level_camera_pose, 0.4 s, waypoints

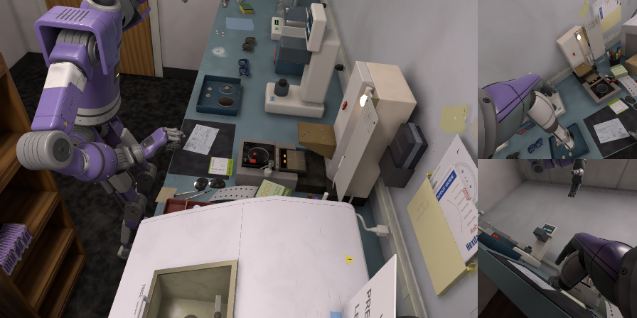R -141 820 918, 77 47 42, 42 -88 22, 16, tips 15 25 124, 15 68 125, 6 44 74, -10 40 66. L -68 392 1063, 0 100 0, -100 0 8, 96, tips 15 12 123, 21 -106 124, 4 -106 125, -13 -107 122. Camera 869, 6 70 72, 100 -8 0
R465705479577547542542412522016t500500500i500500500m500500500r500500500 L483598516500600500400500508096t500500500i500500500m500500500r500500500

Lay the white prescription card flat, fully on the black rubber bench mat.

R467687471577547542542412522027t500491500i500509500
